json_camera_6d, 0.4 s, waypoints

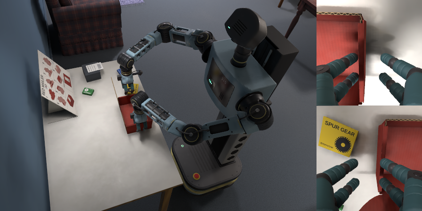R -181 -97 1459, -5 61 79, 34 75 -57, 33, tips 19 -25 131, 19 25 131, -19 25 131, -19 -25 131. L -101 110 1347, -6 62 78, 33 75 -57, 34, tips 18 25 131, 19 -25 131, -19 -25 131, -19 25 131. Base. Camera 1839, 5 -62 -79
{"right": {"position": [-0.181, -0.097, 1.459], "rotation": [0.941, -0.236, 0.243, 0.336, 0.753, -0.567], "gripper": 0.033, "thumb": [0.019, -0.025, 0.131], "index": [0.019, 0.025, 0.131], "middle": [-0.019, 0.025, 0.131], "ring": [-0.019, -0.025, 0.131]}, "left": {"position": [-0.101, 0.110, 1.347], "rotation": [0.941, -0.227, 0.251, 0.333, 0.750, -0.572], "gripper": 0.034, "thumb": [0.018, 0.025, 0.131], "index": [0.019, -0.025, 0.131], "middle": [-0.019, -0.025, 0.131], "ring": [-0.019, 0.025, 0.131]}, "base": [0.000, 0.000, 0.000]}

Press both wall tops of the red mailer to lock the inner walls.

{"right": {"position": [-0.181, -0.097, 1.459], "rotation": [0.941, -0.236, 0.243, 0.335, 0.753, -0.566], "gripper": 0.033, "thumb": [0.019, -0.025, 0.131], "index": [0.019, 0.025, 0.131], "middle": [-0.019, 0.025, 0.132], "ring": [-0.019, -0.025, 0.131]}, "left": {"position": [-0.096, 0.097, 1.314], "rotation": [0.941, -0.229, 0.248, 0.333, 0.748, -0.574], "gripper": 0.034, "thumb": [0.018, 0.026, 0.130], "index": [0.019, -0.026, 0.131], "middle": [-0.019, -0.026, 0.131], "ring": [-0.019, 0.024, 0.131]}, "base": [0.000, 0.000, 0.000]}
